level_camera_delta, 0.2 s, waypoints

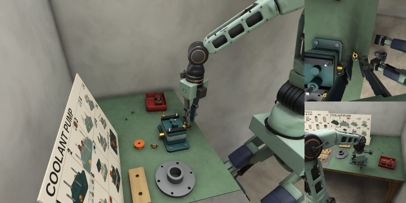R 150 473 599, 0 100 0, 82 0 58, 18. Base. Camera 522, -1 54 84, 100 2 0

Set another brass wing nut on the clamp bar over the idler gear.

R499507500500500500500 B500500500
